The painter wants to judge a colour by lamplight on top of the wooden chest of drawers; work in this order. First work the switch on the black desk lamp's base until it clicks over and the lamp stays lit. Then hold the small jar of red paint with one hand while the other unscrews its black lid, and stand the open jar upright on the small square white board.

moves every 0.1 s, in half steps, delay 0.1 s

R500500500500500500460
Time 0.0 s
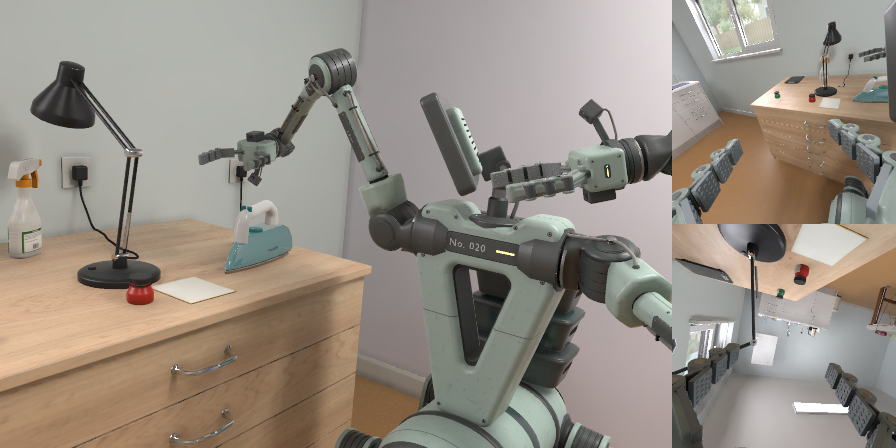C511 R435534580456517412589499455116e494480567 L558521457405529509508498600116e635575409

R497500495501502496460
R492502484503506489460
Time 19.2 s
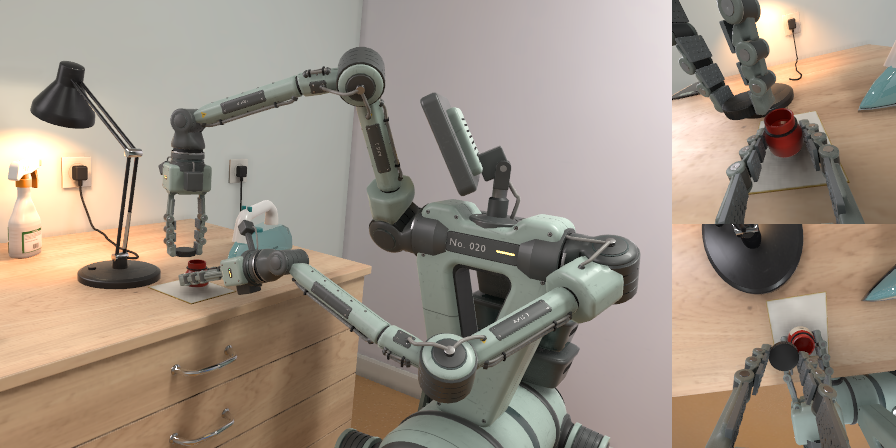C511 R426572530500600500585500552040e506485516 L433589538421533552555500583047e548593459

R447556431498522500500 L500514500
R453564436499520502500 L500512500
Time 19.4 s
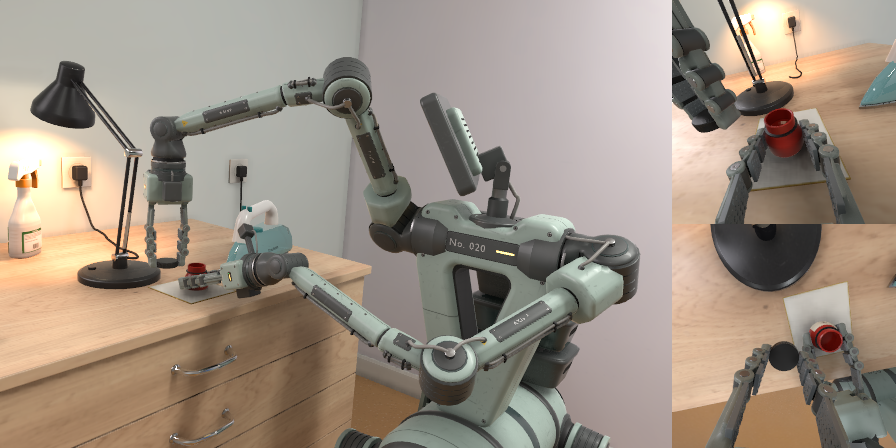C511 R420576522501600501590499544040e500491511 L433590538421533552555500583047e549594459

R464562456499516502500 L500508500
R479556472499510502500
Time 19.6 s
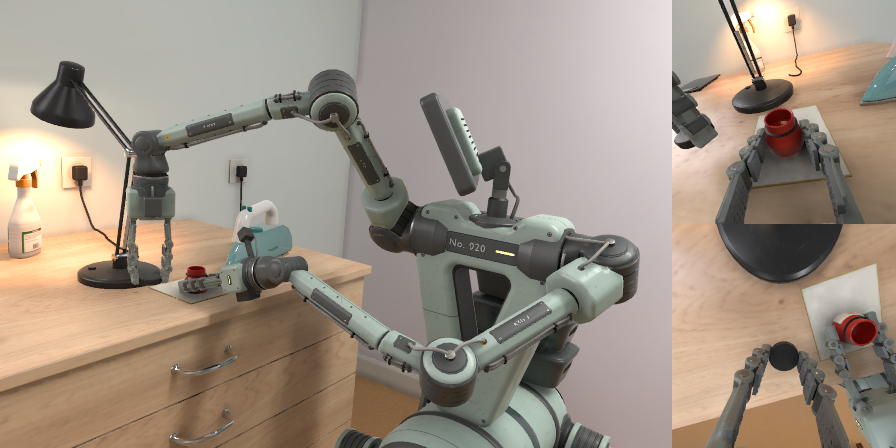C511 R414583514501600501593499537040e495497508 L433592538421532552555500583047e549594459

R489540488 L500504502
R497522497
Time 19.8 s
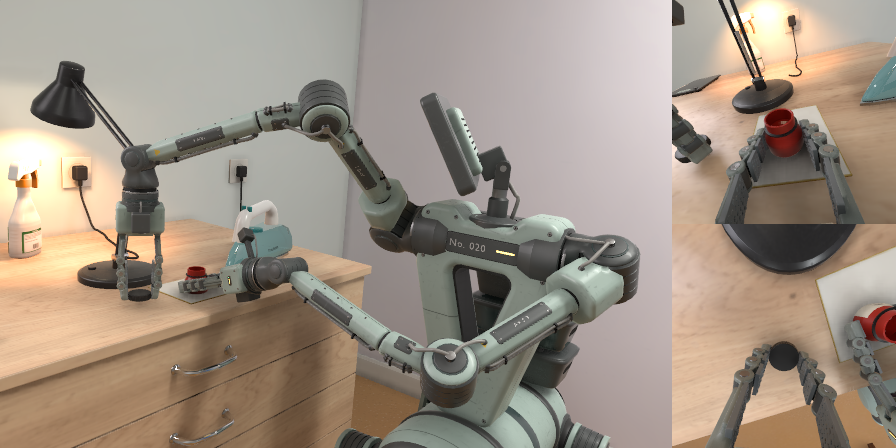C511 R412590511500600500594500534040e492500505 L433592538421532552555500583047e549594459

R500510502
hold
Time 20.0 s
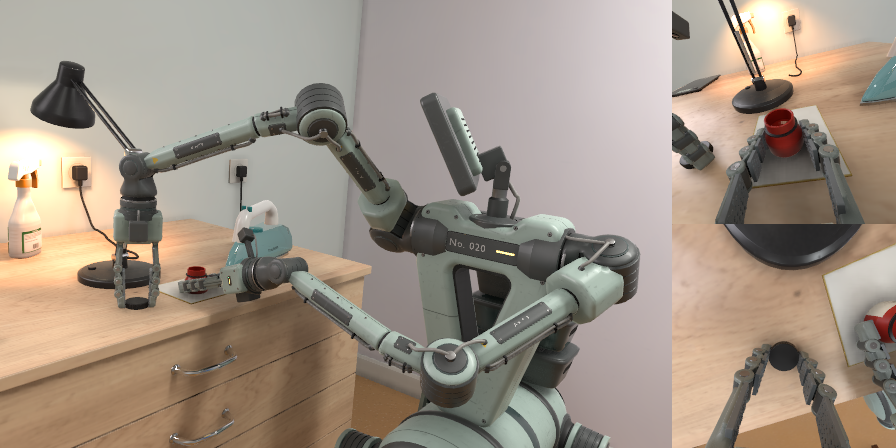C511 R411592511500600500594500533040e491501505 L433592538421532552555500583047e549594459

hold
R500504502500500498524 L500504502500500498534
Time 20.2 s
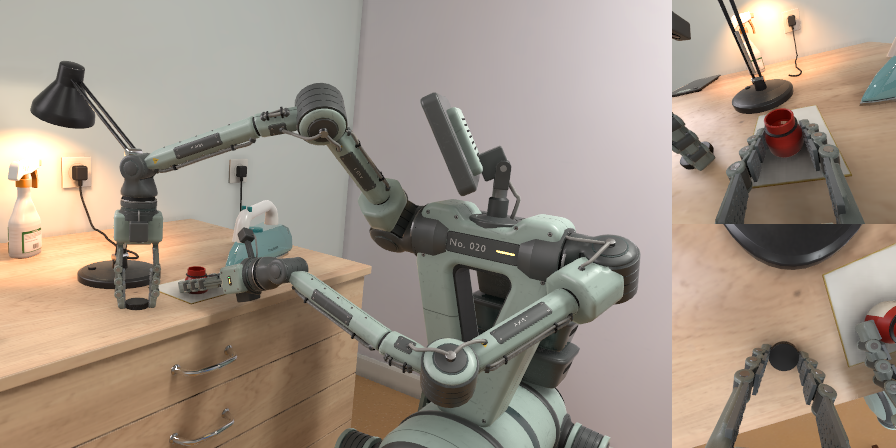C511 R411592511500600500594500533040e491501505 L433592538421532552555500583047e549594459

hold
hold
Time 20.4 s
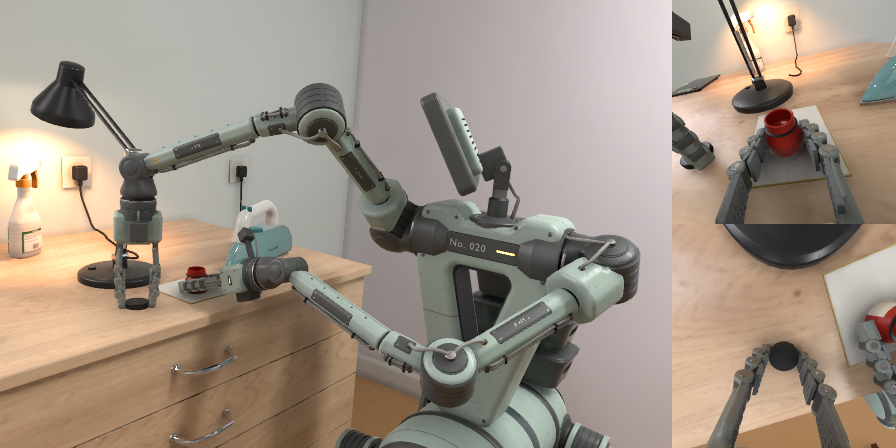C511 R411592511500600499594500533040e491501505 L433592538421533552555500583047e549594459

hold
R500504500 L500504500
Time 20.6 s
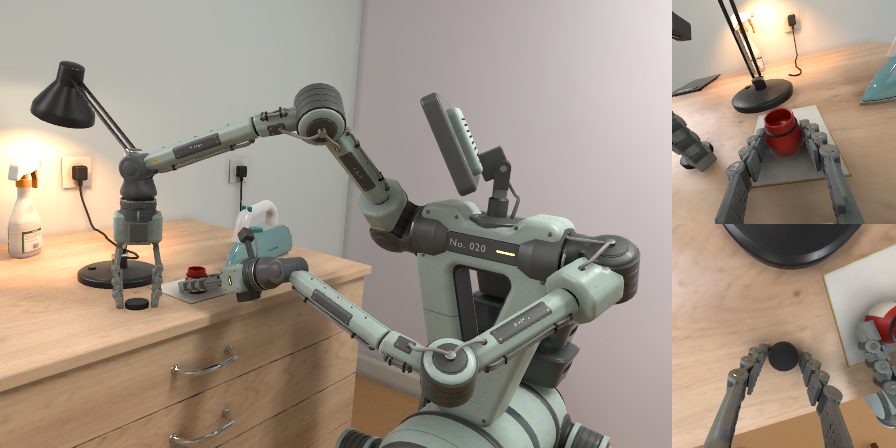C511 R411592511500600500594500533055e491501505 L433592538421533552555500583051e549594459

hold
hold
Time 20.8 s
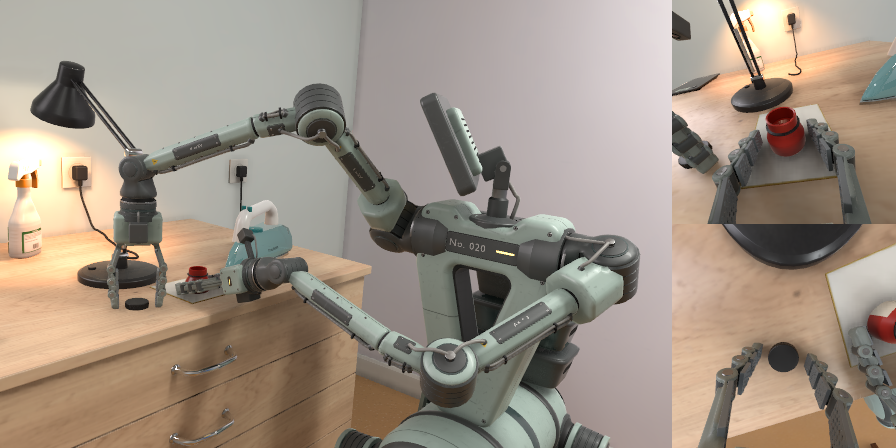C511 R411593511500600500594500533064e491502505 L433592538421533552555500583075e549595459

hold
R500494500 L503496497
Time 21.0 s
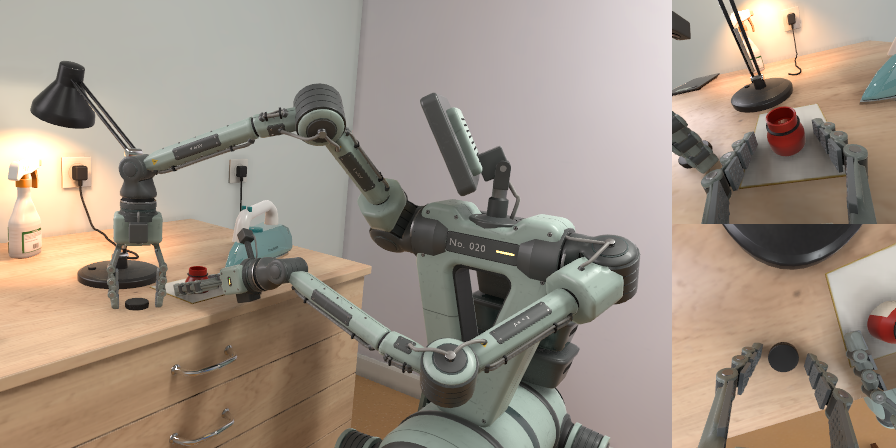C511 R411593511500600500594500533064e491502505 L433592538421533552555500583082e549595459

R500482500 L513490493
R500460498 L525476485
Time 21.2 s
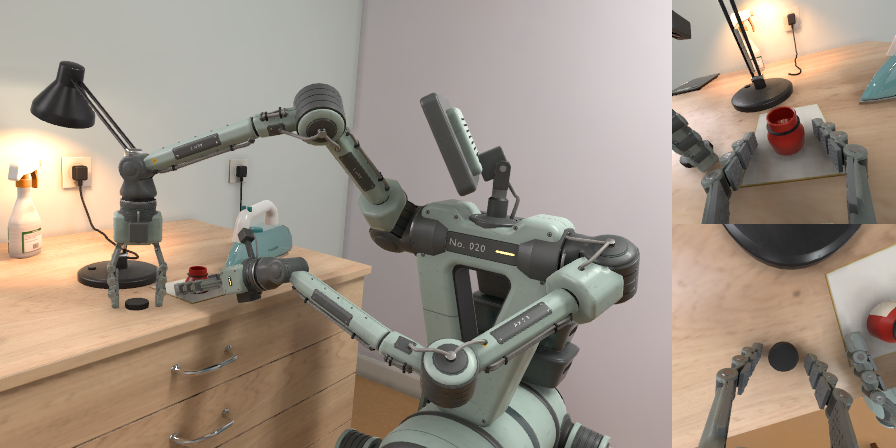C511 R411592511500600500594500533064e491501505 L434592537421533552555500583082e549594459

R500436494 L537462476
R501420489 L542448471500500498500
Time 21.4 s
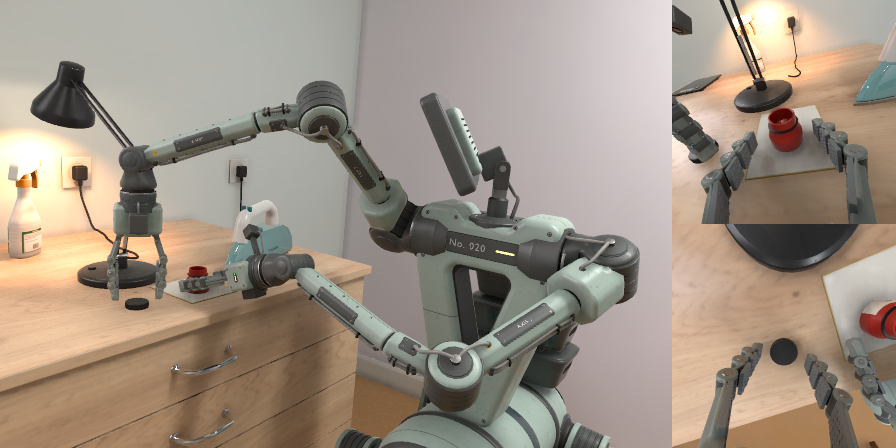C511 R411587510500600500594500533064e492500506 L437589535421533552555500583082e550595457

R501412481 L542434471497500495500
R501422479 L539422474494500491500
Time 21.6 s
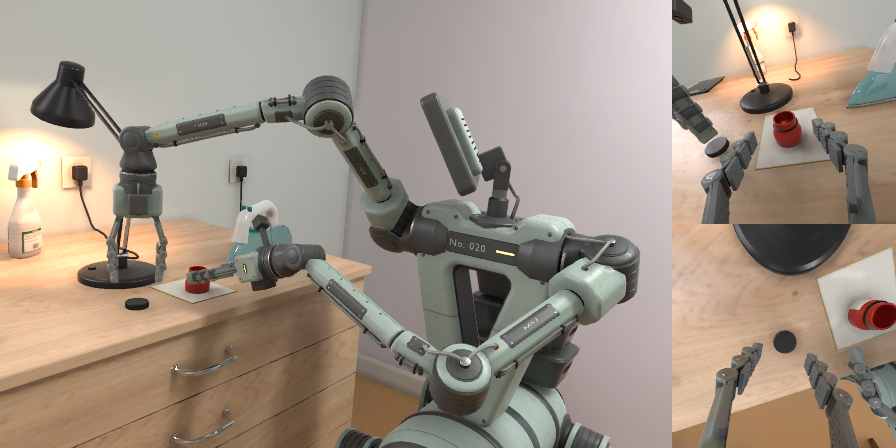C511 R412577509500600500594500533064e494498507 L442582532422534552555500583082e552594452

R500444485 L537418476493500489500
R500470492 L530430482494500491500
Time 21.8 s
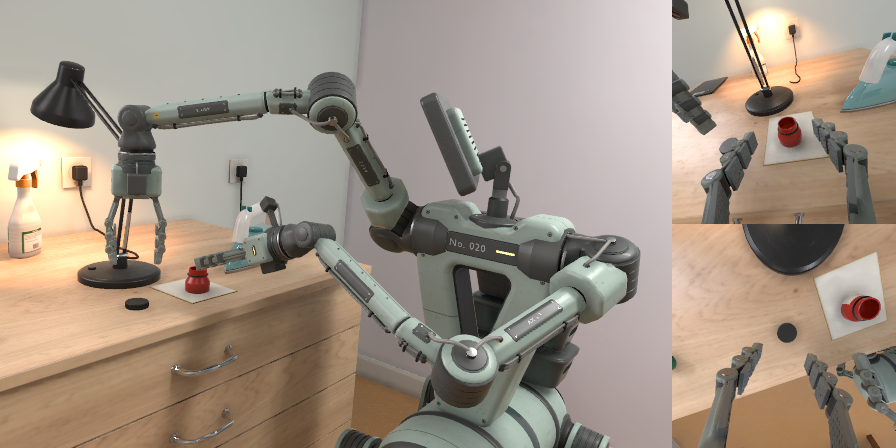C511 R412569507500600500594500533064e496496507 L446573529423538551555500583082e552589448

R499488496 L519450487497500495500
L510472491499500496500
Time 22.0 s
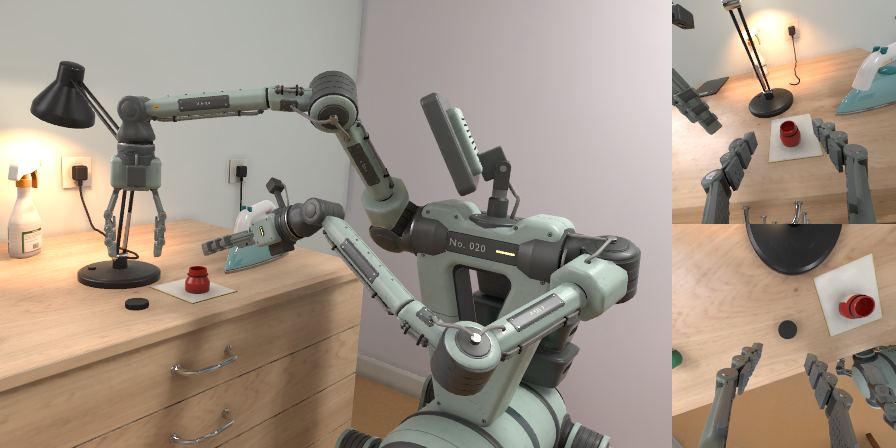C511 R412567506500600500594500533064e496496508 L449566527424541550555500584082e551582446

L503488497
hold
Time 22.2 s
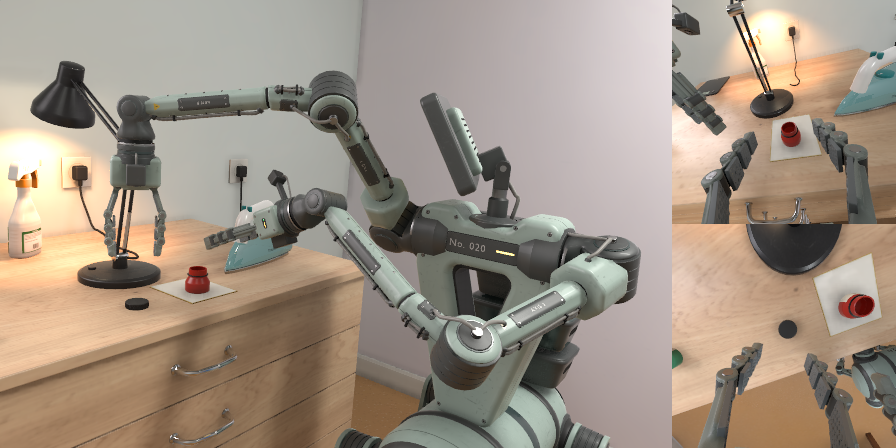C511 R412566506500600500594500533064e496496508 L450564526424542550555500584082e551580445

L500500500
hold
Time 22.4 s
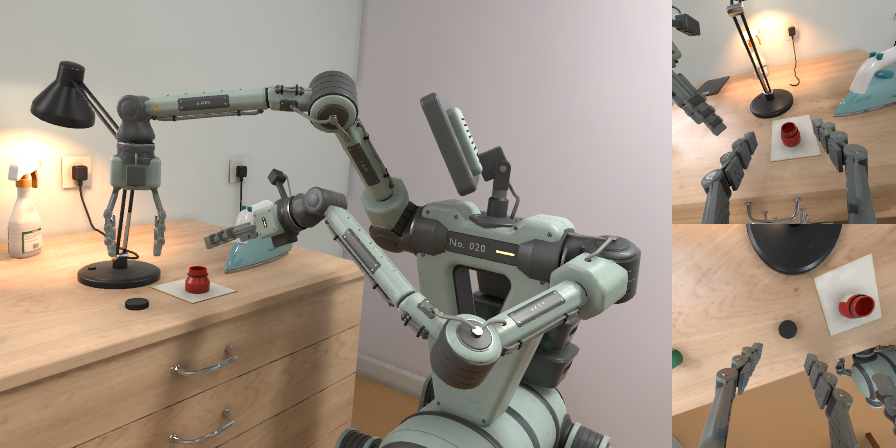C511 R412566506500600500594500533064e496496508 L450564527424542550555500584082e551580445

hold
hold
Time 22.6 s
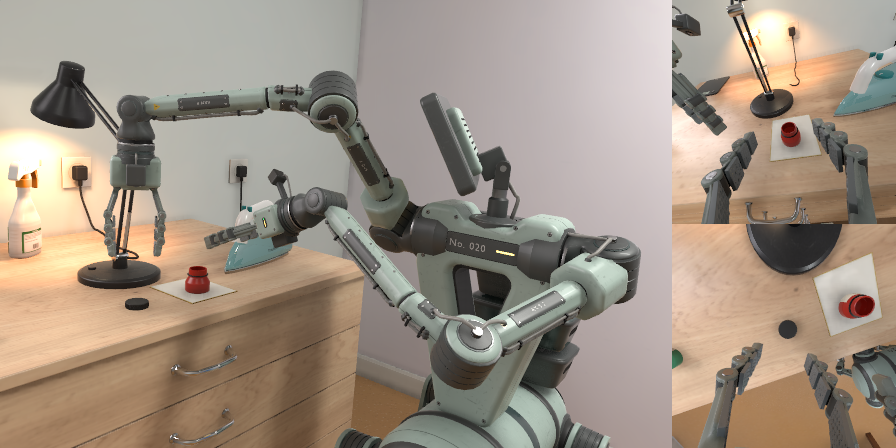C511 R412567506500600500594500533064e496496508 L450564527424542550555500584082e551580445

hold
hold
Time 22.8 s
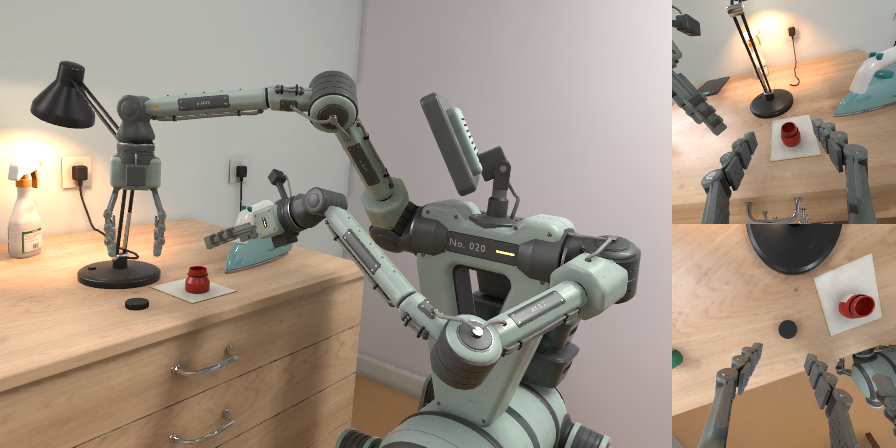C511 R412567506500600500594500533064e496496508 L450564527424542550555500584082e551580445

hold
hold
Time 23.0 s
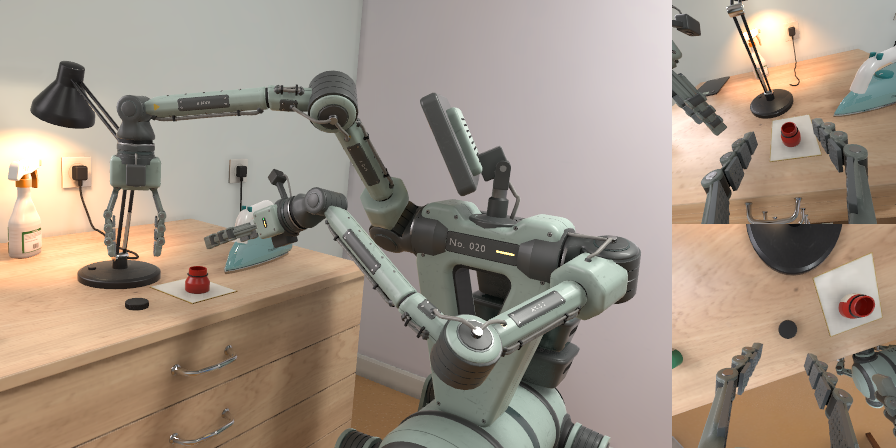C511 R412567506500600500594500533064e496496508 L450564527424542550555500584082e551580445

done
